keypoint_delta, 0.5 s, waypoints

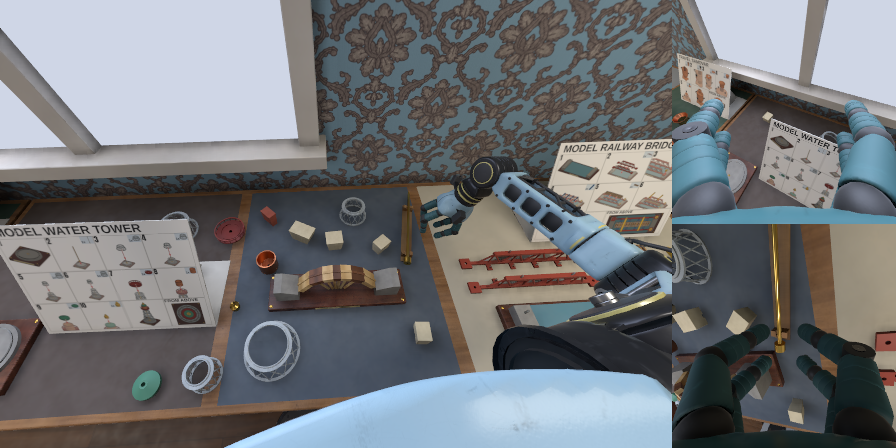R 261 602 427, -31 95 4, 93 32 -18, 26, tips 19 -21 131, 19 21 131, -19 21 131, -19 -21 131. L -605 212 170, -44 38 82, 88 0 47, 112, tips 19 66 131, 19 -66 131, -19 -66 131, -19 66 131. Base. Head -18 54. Camera 721, 0 81 59, 100 0 0

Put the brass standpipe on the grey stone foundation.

R481549534499500503507502503t500500500i500500500m500500500r500500500 L499500500i500500500m500500500r500500500 B500500500 E500500
